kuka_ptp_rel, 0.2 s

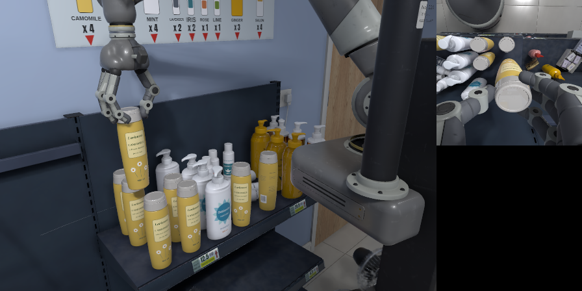R joints -30 28 29 85 -37 83 -66, 422 461 427, 0 2 -100, -22 98 2, 54, tips 0 -34 175, 30 23 175, 0 44 179, -30 22 176. Torso joints 891. Base. Camera -368 568 601, 86 -38 -33, -41 -91 -3

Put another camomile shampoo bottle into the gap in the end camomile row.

PTP_REL {A1 -2.72, A2 4.19, A3 -0.20, A4 0.84, A5 -0.26, A6 -5.81, A7 4.94}
GRIP(39.2)
